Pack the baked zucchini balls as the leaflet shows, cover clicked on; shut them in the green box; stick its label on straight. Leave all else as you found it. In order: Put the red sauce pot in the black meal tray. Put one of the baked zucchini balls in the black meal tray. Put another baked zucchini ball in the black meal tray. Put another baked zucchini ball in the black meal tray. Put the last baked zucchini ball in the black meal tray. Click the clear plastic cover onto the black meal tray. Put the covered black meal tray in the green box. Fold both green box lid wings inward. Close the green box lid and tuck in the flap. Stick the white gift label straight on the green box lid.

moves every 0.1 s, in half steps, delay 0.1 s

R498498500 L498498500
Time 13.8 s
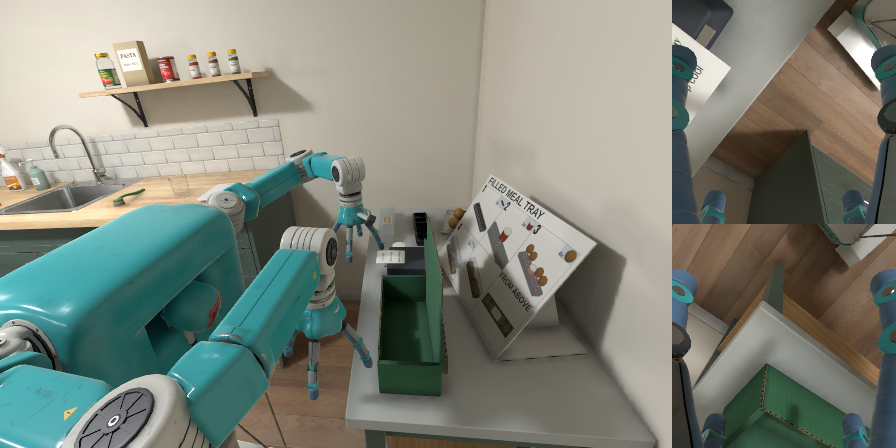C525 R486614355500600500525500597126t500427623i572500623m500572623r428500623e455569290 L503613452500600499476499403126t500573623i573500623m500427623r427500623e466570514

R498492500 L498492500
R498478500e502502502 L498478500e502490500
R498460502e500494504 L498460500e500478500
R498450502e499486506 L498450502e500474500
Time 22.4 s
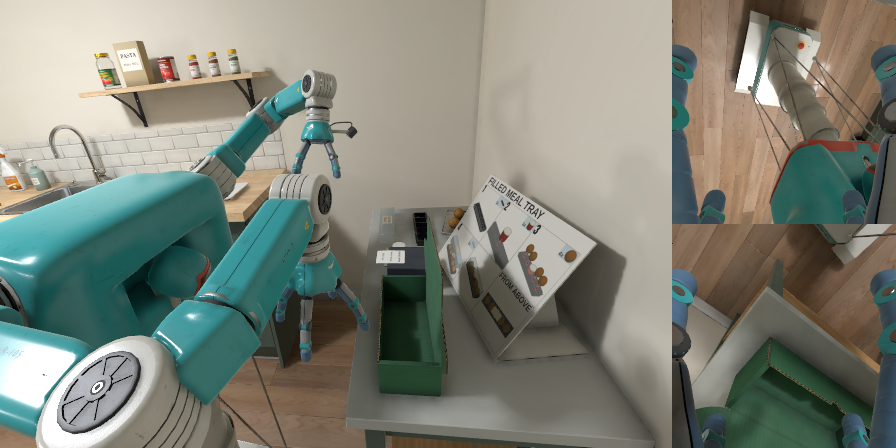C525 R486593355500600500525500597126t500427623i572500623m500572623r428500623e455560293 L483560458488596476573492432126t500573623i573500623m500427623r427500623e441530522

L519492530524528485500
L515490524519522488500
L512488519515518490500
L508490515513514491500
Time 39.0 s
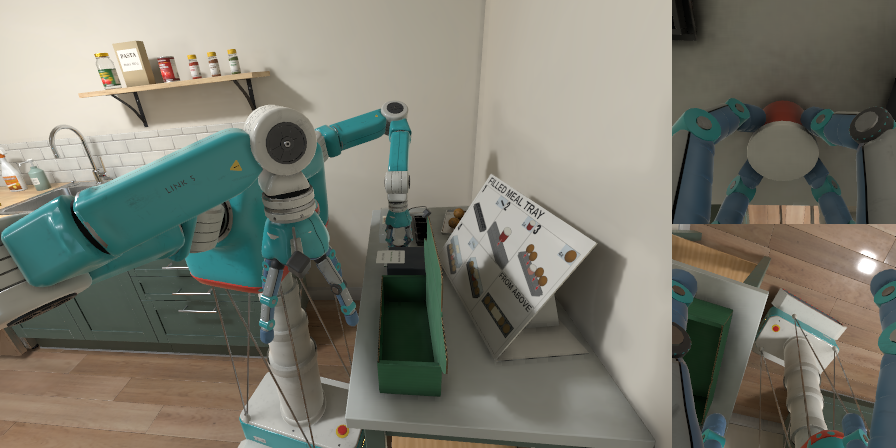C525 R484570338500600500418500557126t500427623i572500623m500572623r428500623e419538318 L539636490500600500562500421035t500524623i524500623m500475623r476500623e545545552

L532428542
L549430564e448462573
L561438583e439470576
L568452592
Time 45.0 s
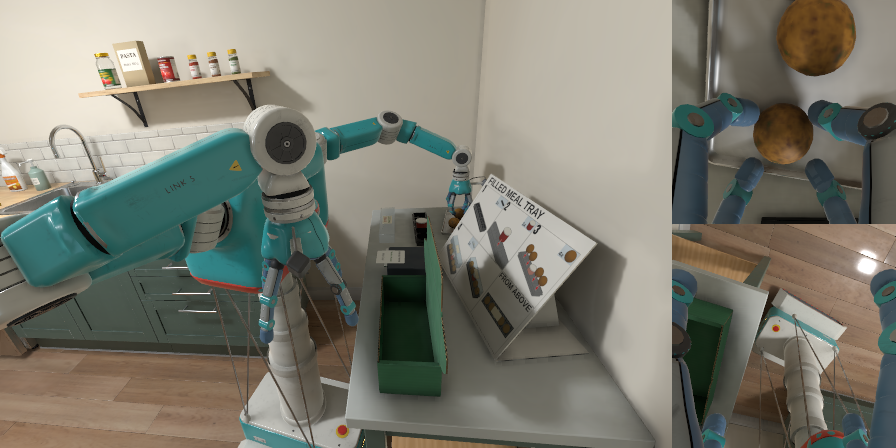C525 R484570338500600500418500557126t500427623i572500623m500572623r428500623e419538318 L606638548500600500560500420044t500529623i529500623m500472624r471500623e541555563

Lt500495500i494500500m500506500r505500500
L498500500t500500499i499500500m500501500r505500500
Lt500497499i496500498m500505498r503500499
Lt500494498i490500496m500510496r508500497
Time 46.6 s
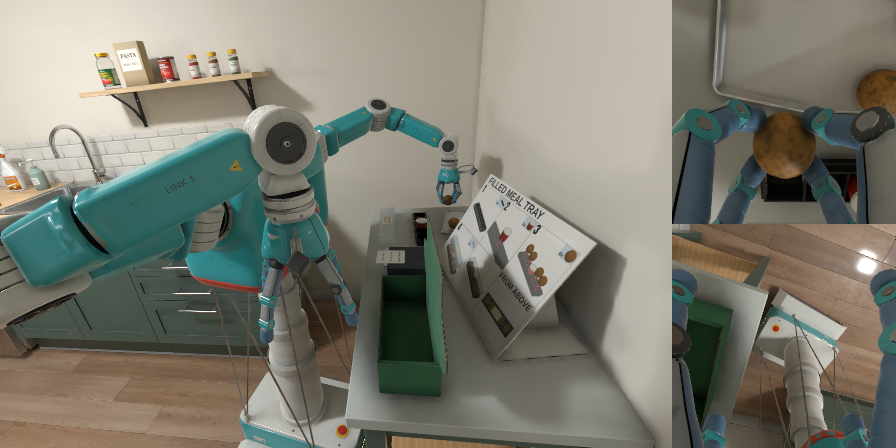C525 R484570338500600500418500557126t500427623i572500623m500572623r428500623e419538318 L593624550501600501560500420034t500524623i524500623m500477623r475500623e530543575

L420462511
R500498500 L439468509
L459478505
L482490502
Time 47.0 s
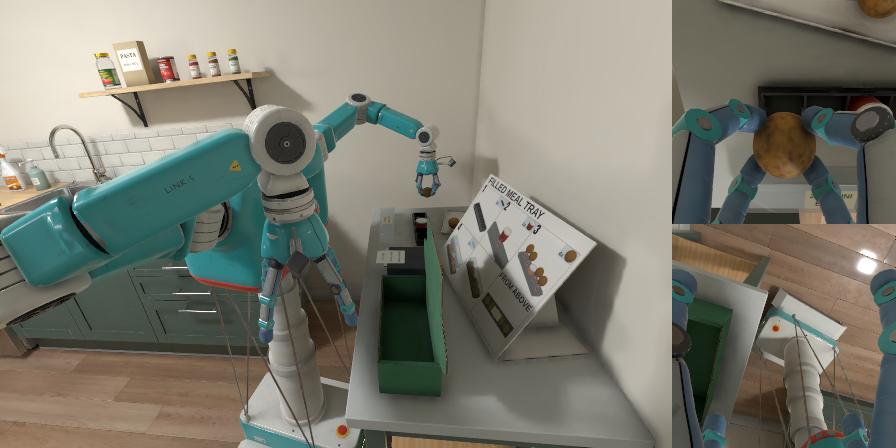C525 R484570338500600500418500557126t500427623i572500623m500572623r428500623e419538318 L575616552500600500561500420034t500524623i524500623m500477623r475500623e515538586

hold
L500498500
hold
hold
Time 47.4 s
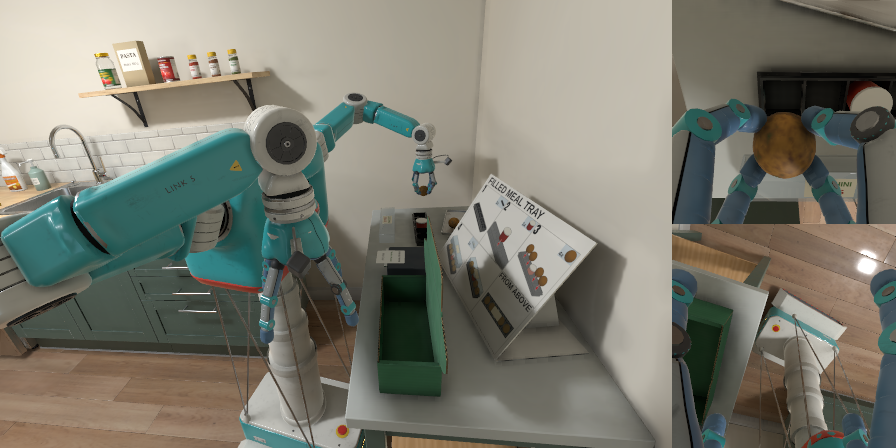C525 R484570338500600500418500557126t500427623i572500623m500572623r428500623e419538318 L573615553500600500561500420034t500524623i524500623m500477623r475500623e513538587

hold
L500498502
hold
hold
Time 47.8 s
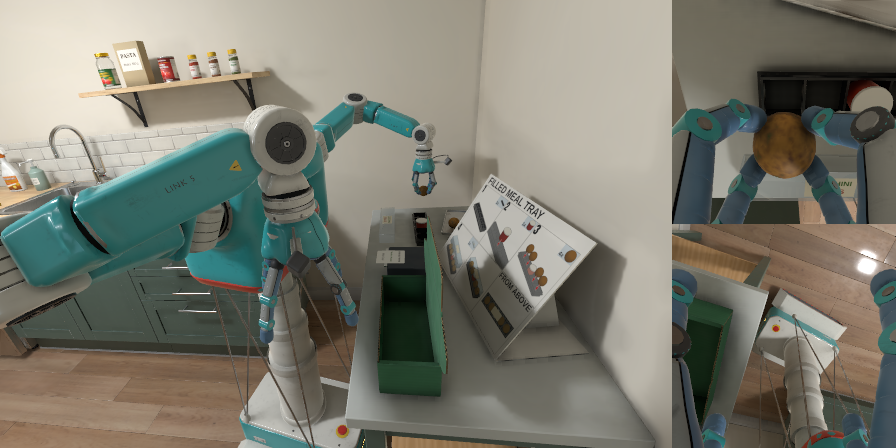C525 R484570338500600500418500557126t500427623i572500623m500572623r428500623e419538318 L573615553500600500561500420034t500524623i524500623m500477623r475500623e513538587

hold
L492526503r508501497
L486556502
L486566502
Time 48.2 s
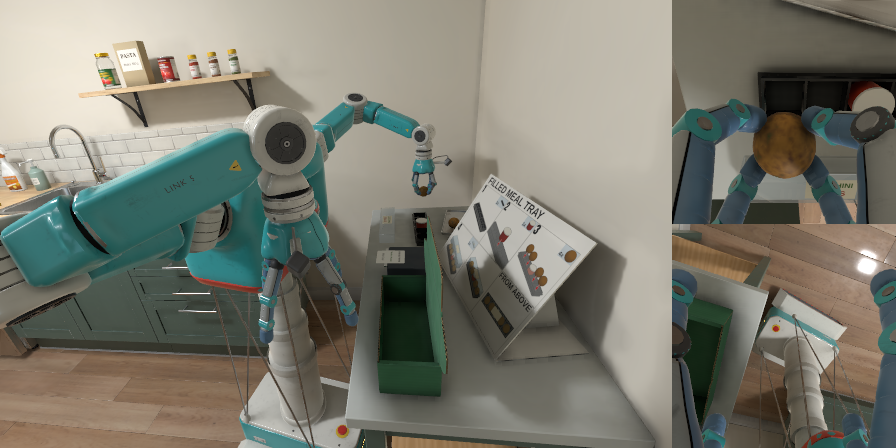C525 R484570338500600500418500557126t500427623i572500623m500572623r428500623e418538318 L573618553500600500561500420034t500524623i524500623m500477623r476500623e514538587

L492560501500502498500
L494550501
L496540502
L498532500
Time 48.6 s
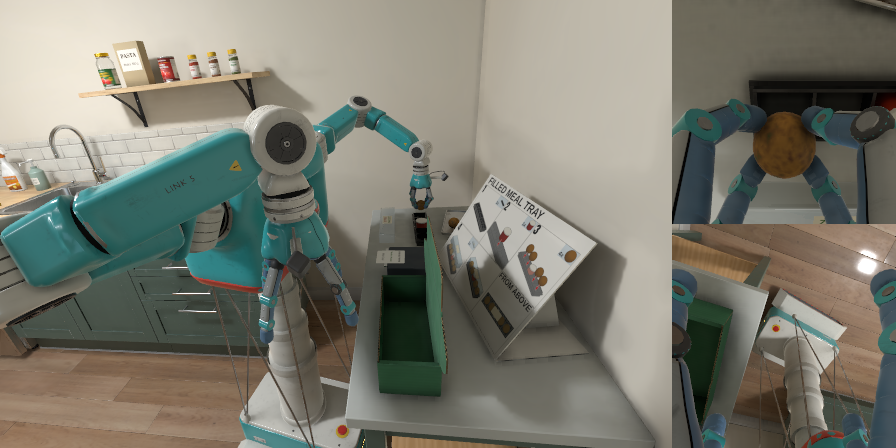C525 R484570338500600500418500557126t500427623i572500623m500572623r428500623e418538318 L571631553500600500560500420034t500524623i524500623m500477623r476500623e517541586

L500528500e515504490
L500520500
L500510500
L498504502
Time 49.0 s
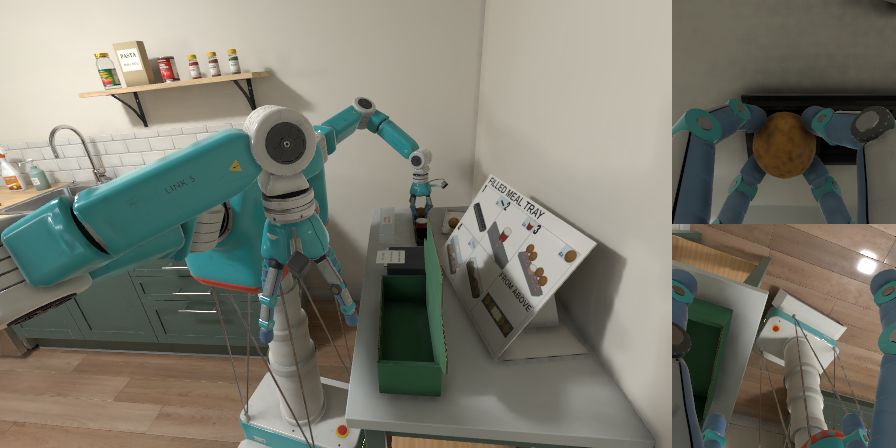C525 R484570338500600500418500557126t500427623i572500623m500572623r428500623e419538318 L571638553500600500560500420034t500524623i524500623m500477623r476500623e520542584

hold
hold
Lt500496499i494501498m500506498r506501498
Lt500499499i498500499m500502499r502500499
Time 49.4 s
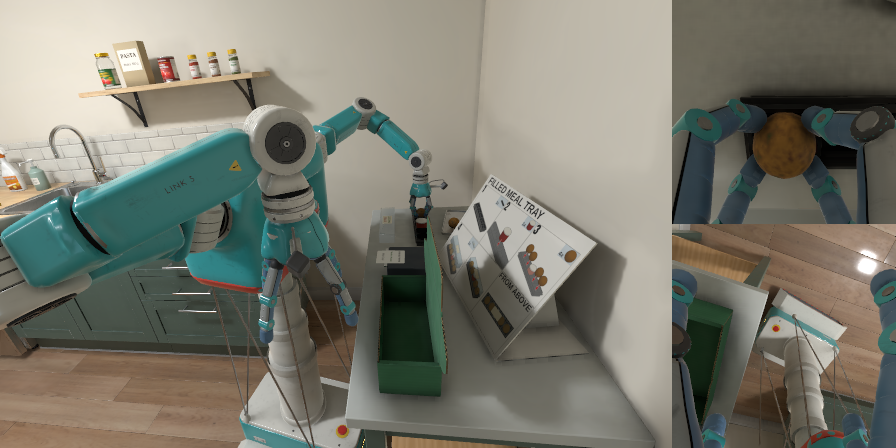C525 R484570338500600500418500557126t500427623i572500623m500572623r428500623e419538318 L571639553501600500560500420034t500524623i524500623m500477623r476500623e520543584

Lt500501500i501500500m500499500r499500500
L500494500t500502500i502500500m500498500r498500500
L500476500t500503500i503500500m500497500r497500500
L500454498t500504500i504500500m500496500r496500500
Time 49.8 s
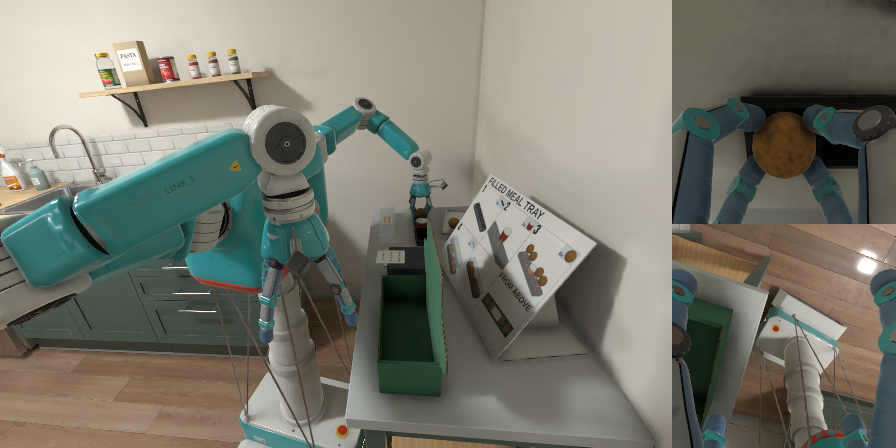C525 R484570338500600500418500557126t500427623i572500623m500572623r428500623e419538318 L570639553500600500560500420038t500526623i525500623m500475624r474500623e520543584

L507444491t500511500i512500500m500488500r488500500
L522442480t500511500i512500500m500488500
L544444463r491500500
L563448445
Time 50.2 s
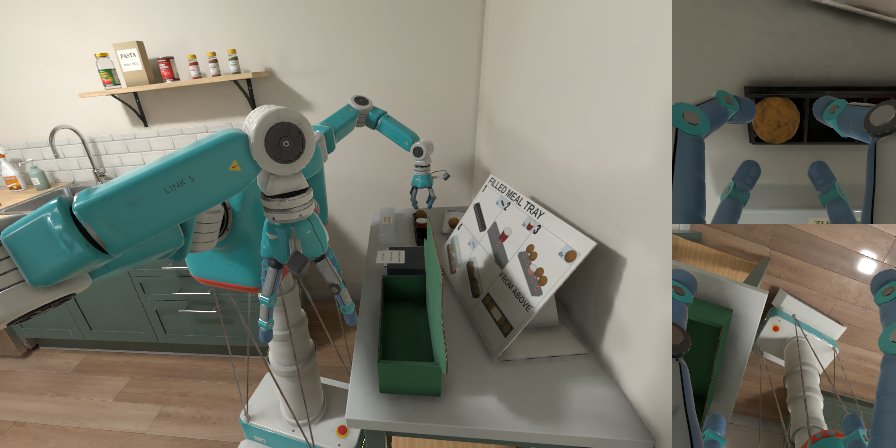C525 R484570338500600500418500557126t500427623i572500623m500572623r428500623e419538318 L573628551501600500560500420056t500535623i534500623m500466624r465500623e518540585

L574458436
L576470436e563496437
L565484443e557500438
L551498453
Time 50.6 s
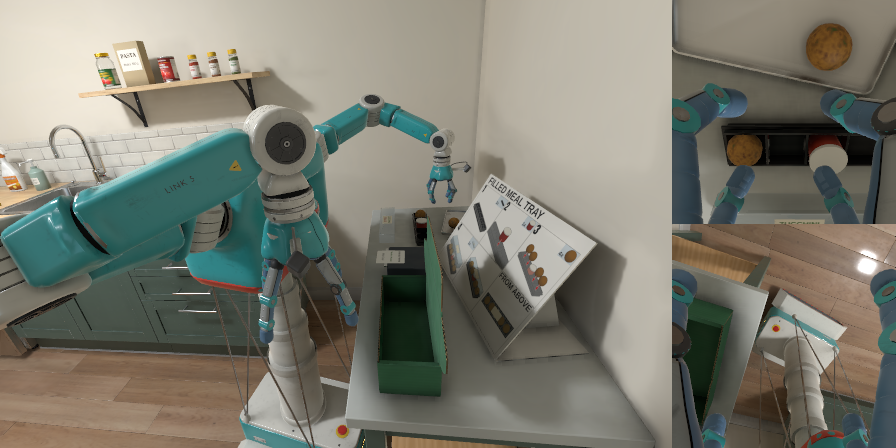C525 R484570338500600500418500557126t500427623i572500623m500572623r428500623e418538318 L588619538500600500560500420064t500539623i539500623m500461624r461500623e530539574

L531508473
L513508489
L502504496
hold
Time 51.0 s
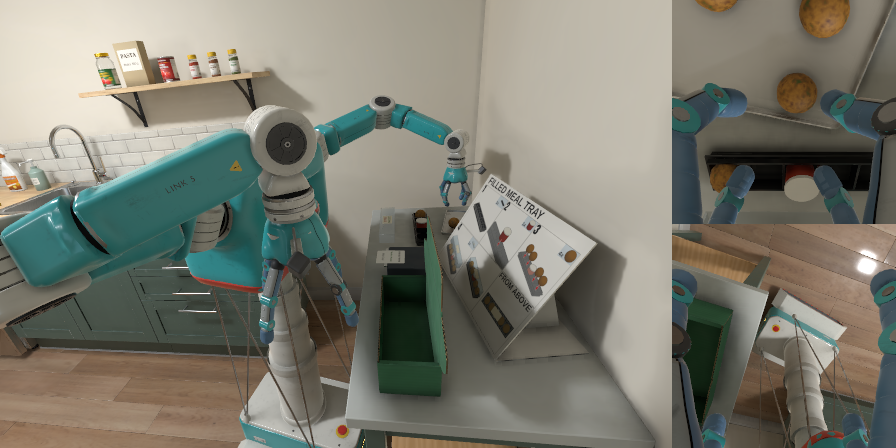C525 R484570338500600500418500557126t500427623i572500623m500572623r428500623e418538318 L596620531500600500560500420064t500539623i539500623m500461624r461500623e537541566

hold
hold
L496526496t500496500i496500500m500505499r504500500
L495554489t500495500i495500500r505500500
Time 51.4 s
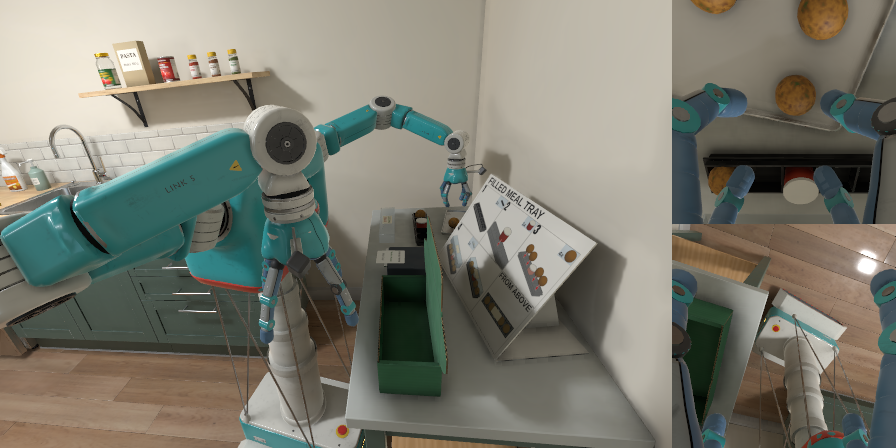C525 R484570338500600500418500557126t500427623i572500623m500572623r428500623e418538318 L596621531501600500560500420064t500539623i539500623m500461624r461500623e537542566

L495564489t500495500m500505500r505500500
L497556492t500495500i495500500m500505500r505500500
L496546496t500495500i495500500m500504500r505500500
L498536500t500495500i495500500m500505500r505500500
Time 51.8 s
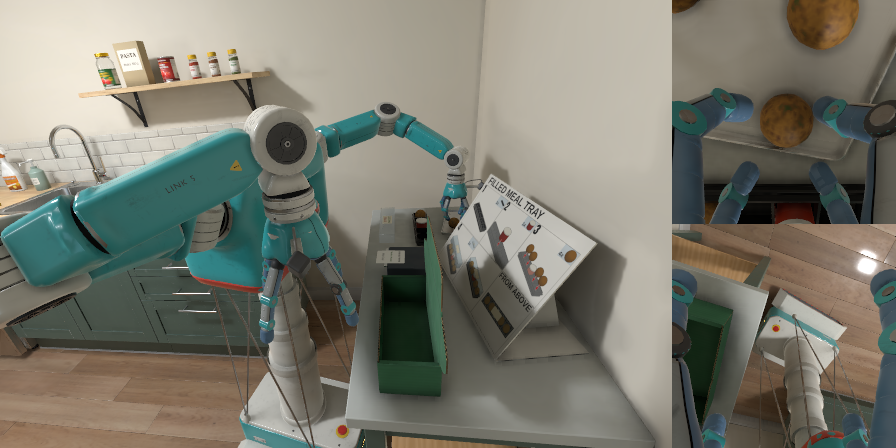C525 R484570338500600500418500557126t500427623i572500623m500572623r428500623e418538318 L595635529500600500560500420052t500532623i533500623m500467623r467500623e540547563

L498526500t500495500i495500500m500505500r505500500
L498518500t500495500i495500500m500505500r505500500
L498508500t500495500i495500500m500505500r505500500
Lt500495500i495500500m500505500r505500500
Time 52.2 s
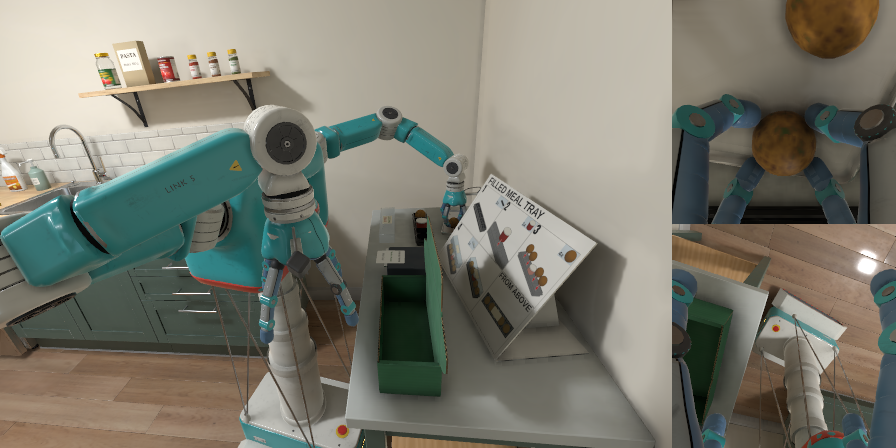C525 R484570338500600500418500557126t500427623i572500623m500572623r428500623e418538318 L595640529500600500560500420040t500526623i528500623m500473623r472500623e541551562

Lt500495500i495500500m500505500r505500500
Lt500501500i499500500m500499500r505500500
Lt500497499i496500499m500504499r504500499
Lt500493497i491500496m500510496r508500496
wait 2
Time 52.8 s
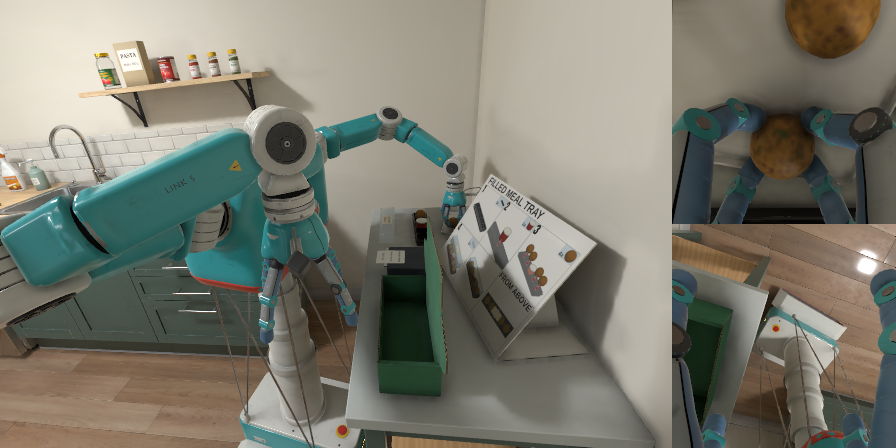C525 R484570338500600500418500557126t500427623i572500623m500572623r428500623e418538318 L595640528500600500560500420035t500523623i525500623m500475623r476500623e541551562

L498474502
L494450503r507500498
L479438512m500508498
L459436522
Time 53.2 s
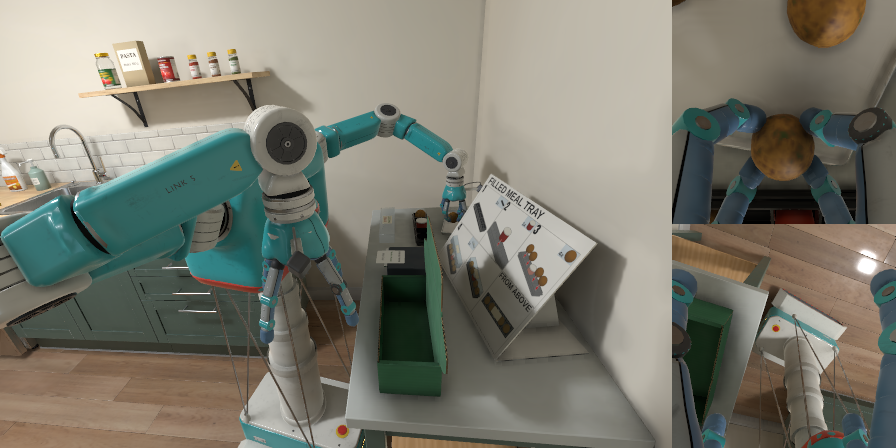C525 R484570338500600500418500557126t500427623i572500623m500572623r428500623e418538318 L594634529501600500560500420034t500523623i524500623m500476623r476500623e540548564

L436436533
L421440541
L423448540
L434458533
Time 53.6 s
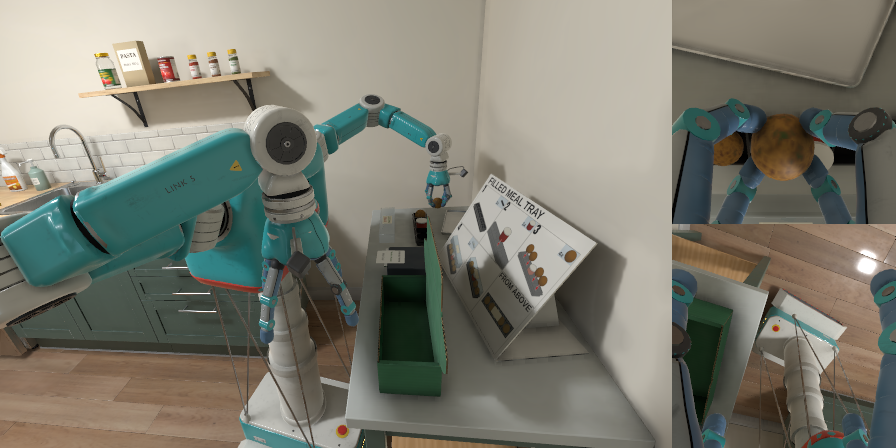C525 R484570338500600500418500557126t500427623i572500623m500572623r428500623e419538318 L580621537501600500560499420034t500523623i524500623m500476623r476500623e528540576

L455470523500498502500
L472478515
L485488508500500502500
hold
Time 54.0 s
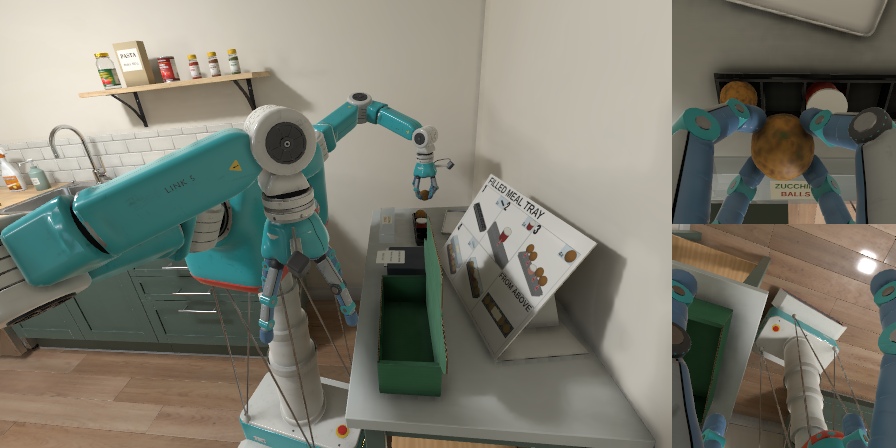C525 R484570338500600500418500557126t500427623i572500623m500572623r428500623e419538318 L571615541500600500561500420034t500523623i524500623m500476623r476500623e518537584

hold
hold
L494526499
L490556501e513508493
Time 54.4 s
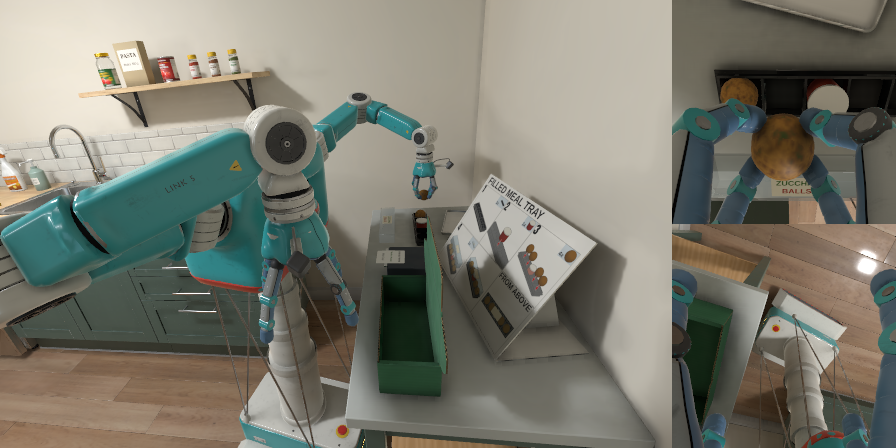C525 R484570338500600500418500557126t500427623i572500623m500572623r428500623e418538318 L571616541500600500560500420034t500523623i524500623m500476623r476500623e518537584

L490566501e517510490
L492560501
L494550501500502500500
L498540502
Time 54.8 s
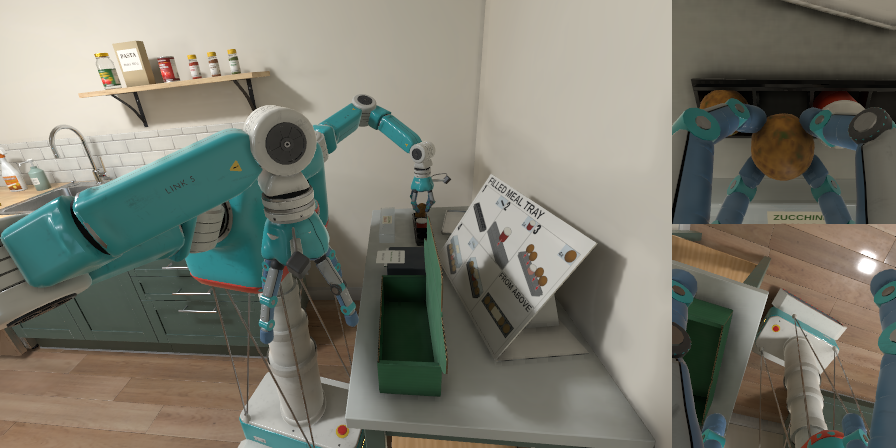C525 R484570338500600500418500557126t500427623i572500623m500572623r428500623e419538318 L569630541500600500560500420034t500523623i524500623m500476623r476500623e521540583

L498532500
L498528500
L500520500
L500512500
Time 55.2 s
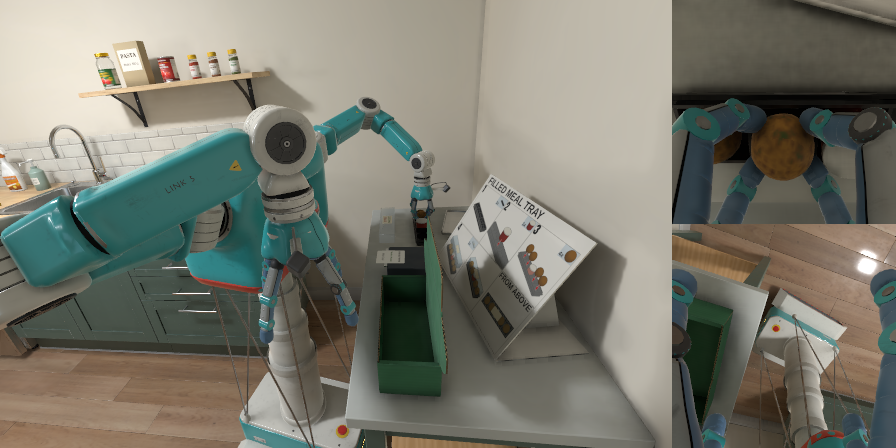C525 R484570338500600500418500557126t500427623i572500623m500572623r428500623e419538318 L569638542500600500560500420034t500523623i524500623m500476623r476500623e524543581

hold
L498498502
hold
hold
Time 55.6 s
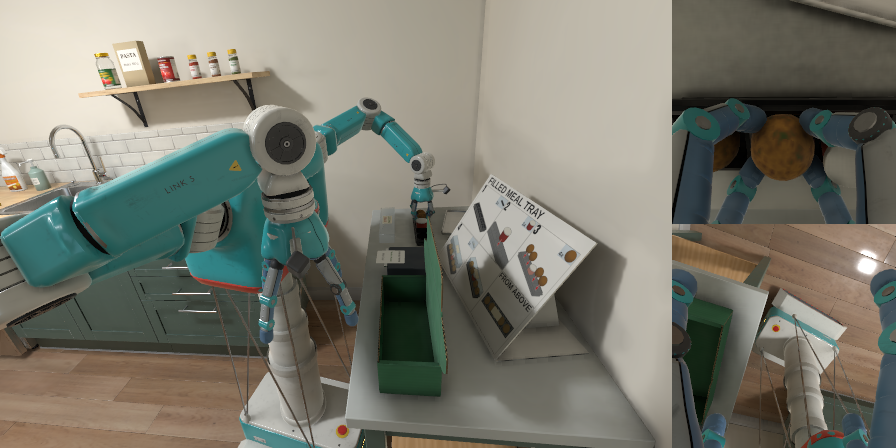C525 R484570338500600500418500557126t500427623i572500623m500572623r428500623e419538318 L569639541500600500560500420034t500522623i524500622m500476623r476500623e524543581

Lt500496499i494500499m500506498r506500498
Lt500499499i498500499m500502499r502500499
Lt500501500i501500500m500499500r499500500
L498496500t500502500i502500500m500498500r498500500
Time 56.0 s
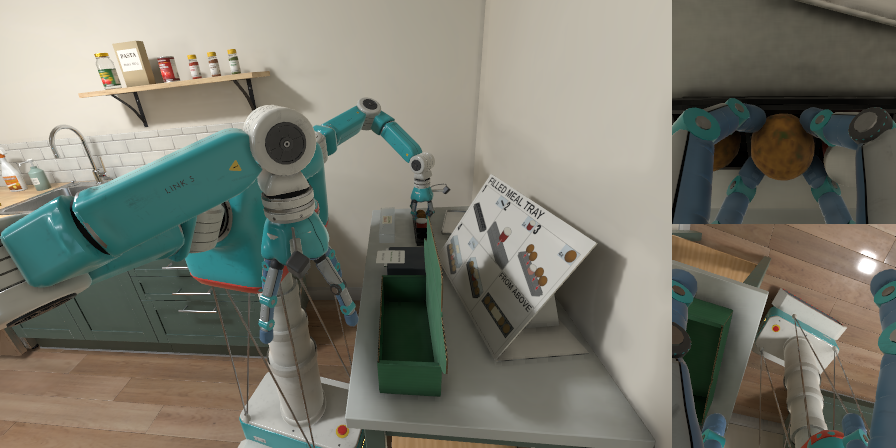C525 R484570338500600500418500557126t500427623i572500623m500572623r428500623e419538318 L569639542500600500560500420035t500523623i525500623m500475623r476500623e524543581

L498476500t500503500i503500500m500497500r497500500
L502454498t500504500i504500500m500496500r496500500
L515444492500502500500t500512500i512500500m500489500r488500500
L532448485500506500500t500512500m500489500r488500500
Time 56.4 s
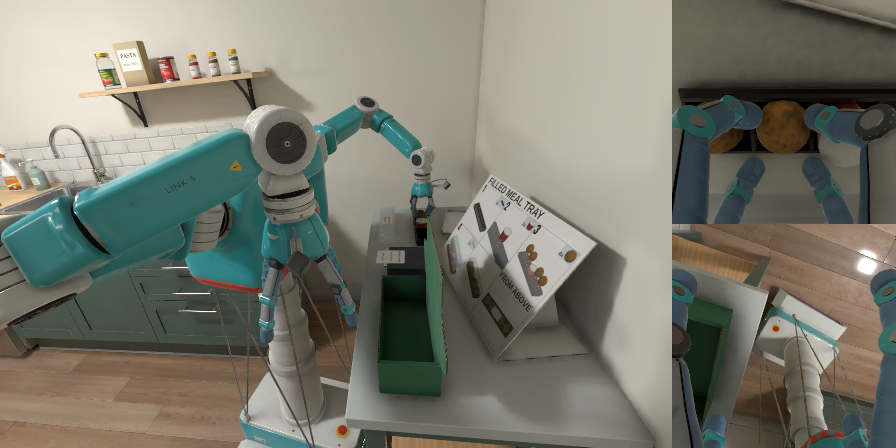C525 R484570338500600500418500557126t500427623i572500623m500572623r428500623e419538318 L569633541500600500559500420043t500527623i528500623m500471623r472500623e523542582

L557452472500508500500t500510500i509500500
L581456461500510500500e550496451
L598460451500514500500e564498431
L606466449500514500500
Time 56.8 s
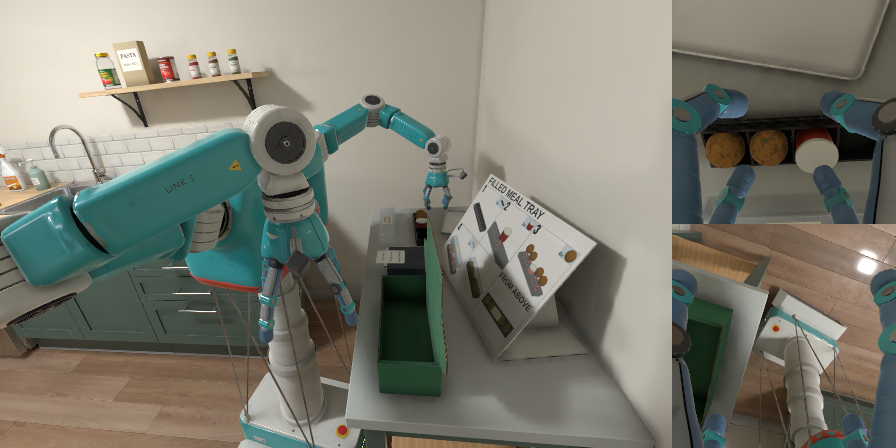C525 R484570338500600500418500557126t500427623i572500623m500572623r428500623e419538318 L584623534500600500554500416064t500539623i538500623m500462623r461500623e529540576

L602474451500512498500
L594484454500512498500
L577496462500510498500
L561504473500508498500
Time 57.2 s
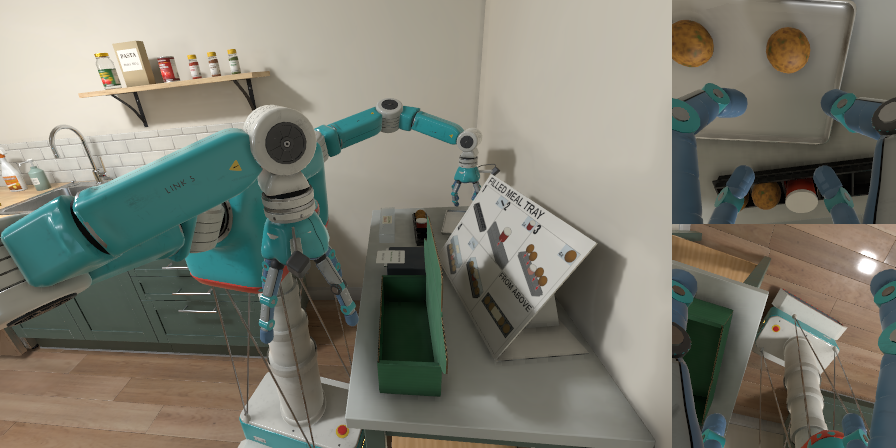C525 R484570338500600500418500557126t500427623i572500623m500572623r428500623e418538318 L606618523499600500545500411065t500539623i539500623m500461623r461500623e542544558

L536508484500506498500
L517508494
hold
hold
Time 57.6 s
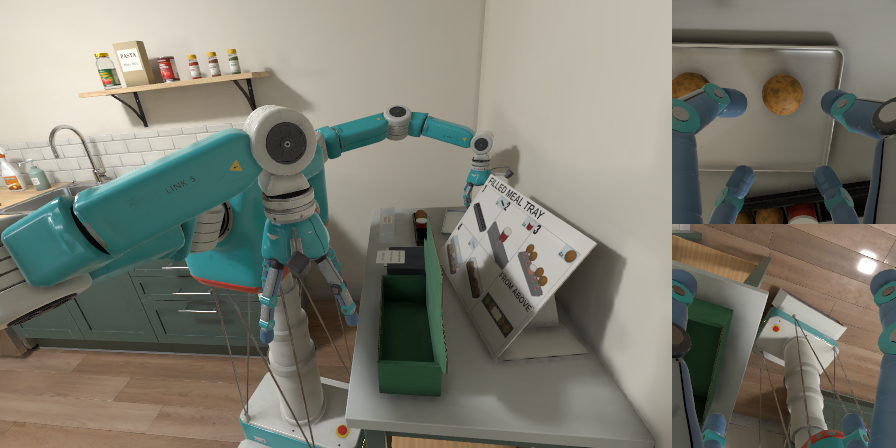C525 R484570338500600500418500557126t500427623i572500623m500572623r428500623e419538318 L613620520500600500542500409065t500539623i539500623m500461623r461500623e548549548

hold
L498526502t500495500i495500500m500505500r505500500
L498556502
L498564502m500505500r505500500
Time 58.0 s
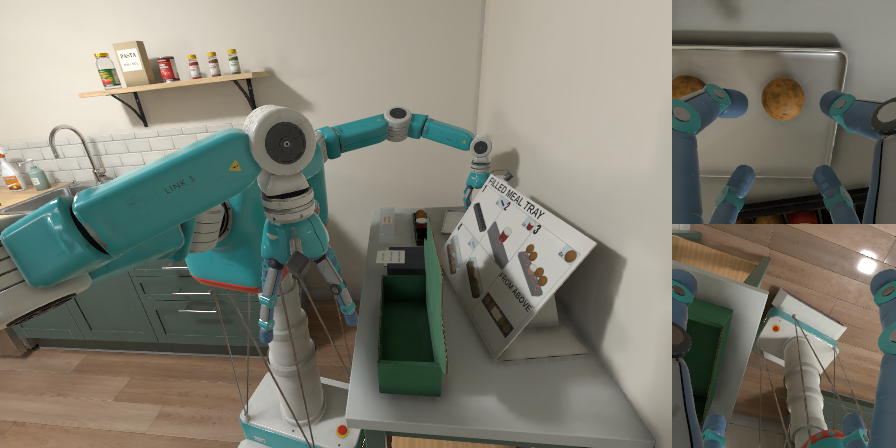C525 R484570338500600500418500557126t500427623i572500623m500572623r428500623e419538318 L613625520500600500542500409061t500537623i537500623m500463623r463500623e548550548

L498556502t500495500i495500500m500505500r505500500
L498544502t500495500i495500500m500505500r505500500
L498536502m500505500r505500500
L498526500t500495500i496500500m500505500r505500500
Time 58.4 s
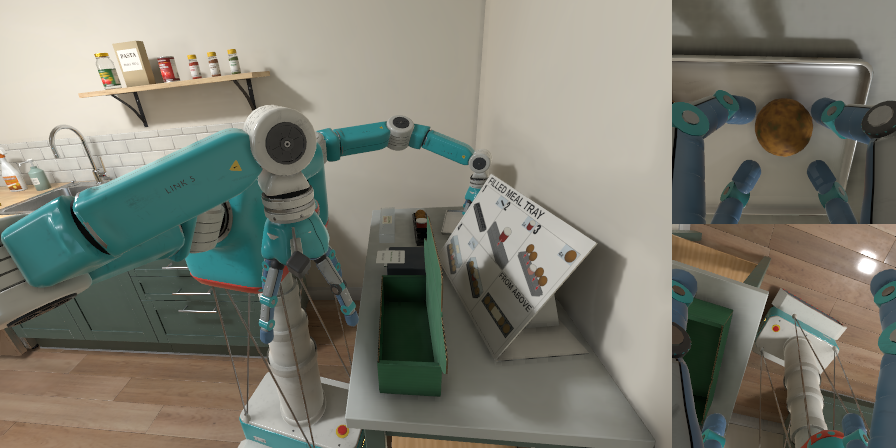C525 R484570338500600500418500557126t500427623i572500623m500572623r428500623e419538318 L612637521500600500542500409049t500531623i531500623m500469623r469500623e549558546

L498518500t500495500i496500500m500505500r505500500
Li496500500m500505500r505500500
Lt500496500i496500500m500506500r505500500
Lt500496500i496500500m500506500r505500500
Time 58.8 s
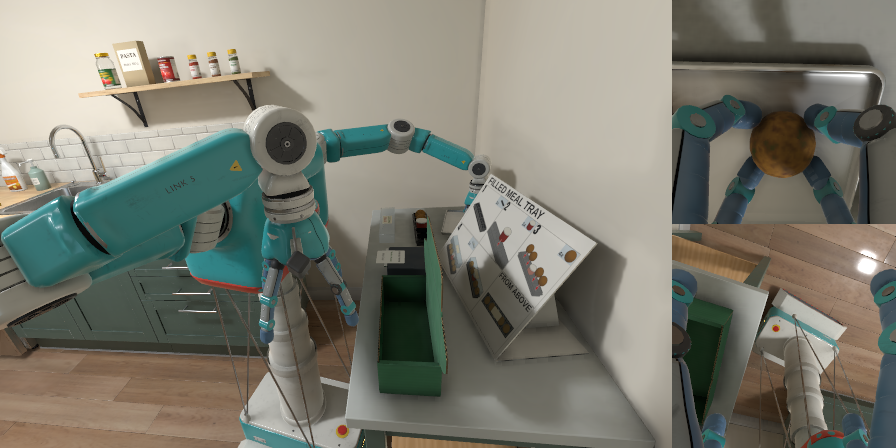C525 R484570338500600500418500557126t500427623i572500623m500572623r428500623e419538318 L612640520500600500542500409038t500526623i527500623m500474623r474500623e549560545

Lt500501500i495500500m500501499r505500500
Lt500498499i498500499m500504498r503500499
Lt500494498i493500497m500509496r507500497
Lt500493498i492500497m500510497r508500497
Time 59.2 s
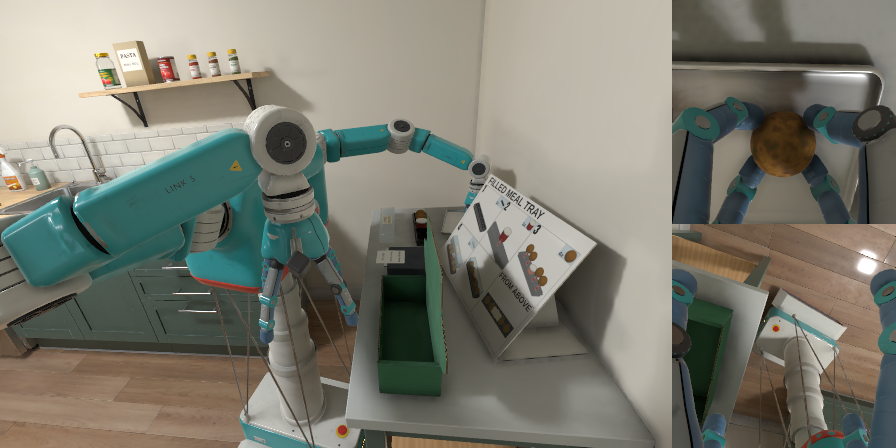C525 R484570338500600500418500557126t500427623i572500623m500572623r428500623e419538318 L612640521500600500542500409037t500525623i526500623m500476623r476500623e549560545

hold
L498494500r507500497
L498474500
L492452499
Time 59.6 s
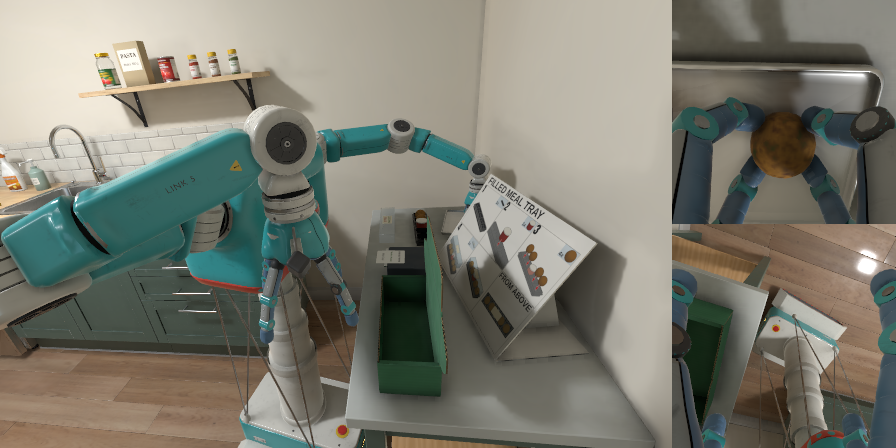C525 R484570338500600500418500557126t500427623i572500623m500572623r428500623e419538318 L612640520500600500542500409034t500524623i525500623m500477623r477500623e549560545

Re500498500 L469444490500496500500e489448525
L443448484500490500500
L416450477500486500500
L397452470500486502500
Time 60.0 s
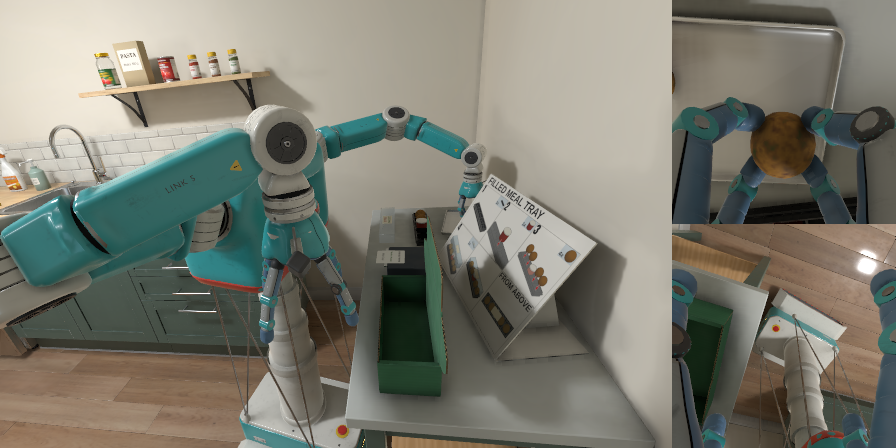C525 R484570338500600500418500557126t500427623i572500623m500572623r428500623e419538318 L604629518501600500547500412034t500524623i525500623m500477623r477500623e546550551

L387456467500486502500
L387460467500486502500
L397466468500488502500
L412470474500490502500
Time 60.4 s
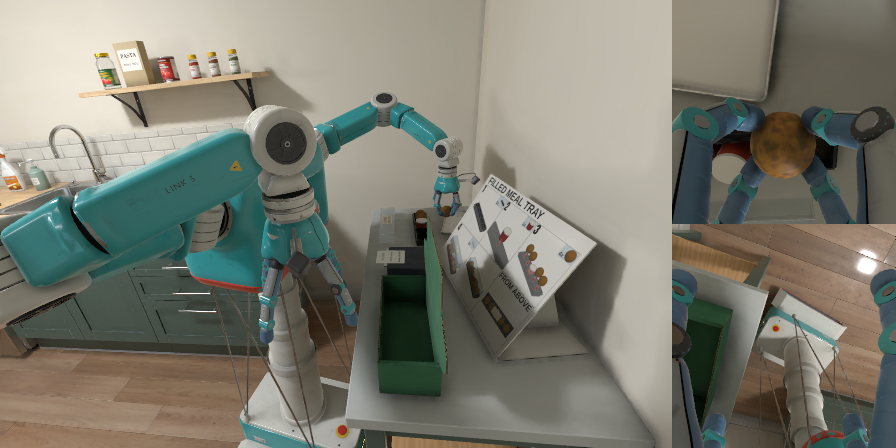C525 R484570338500600500418500557126t500427623i572500623m500572623r428500623e419538318 L580620511501600500556500417034t500524623i525500623m500477623r477500623e539539562

L430474480500492502500
L447480484e489482505
L471488491500498500500
hold
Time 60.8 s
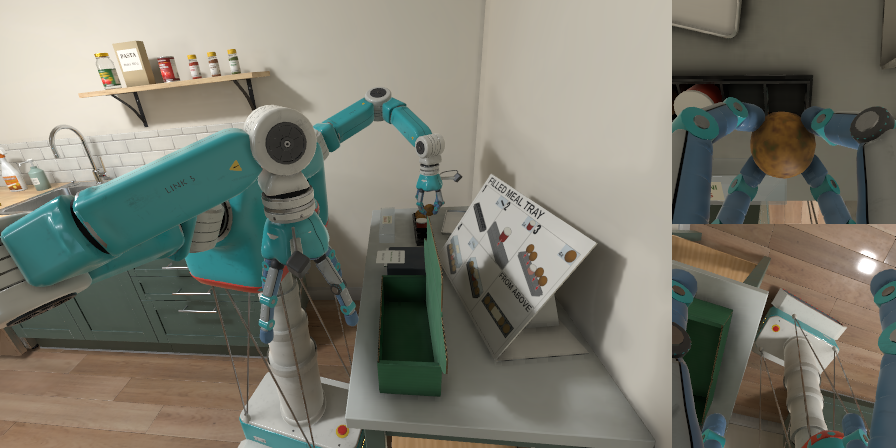C525 R484570338500600500418500557126t500427623i572500623m500572623r428500623e419538318 L566615507500600500559500420034t500524623i525500623m500477623r477500623e535534566

hold
hold
L492526501
L484556502
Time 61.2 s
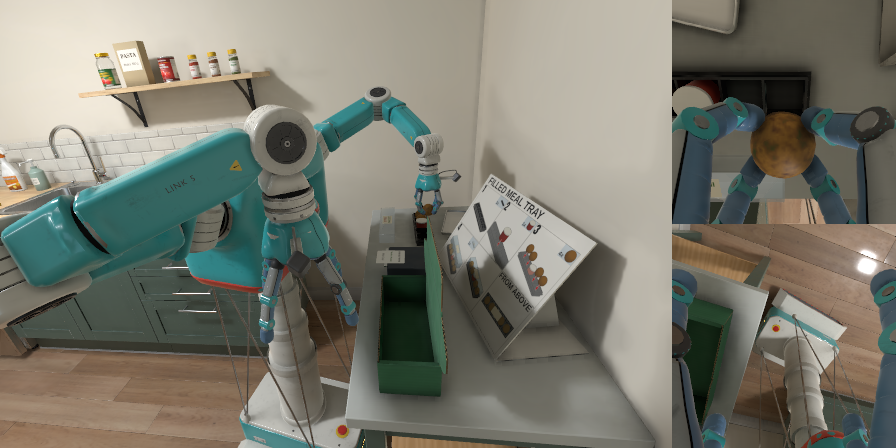C525 R484570338500600500418500557126t500427623i572500623m500572623r428500623e419538318 L566616507500600500560500420034t500524623i525500623m500477623r477500623e535533566

L484566502500500502500
L488560501
L492550501
L496538502
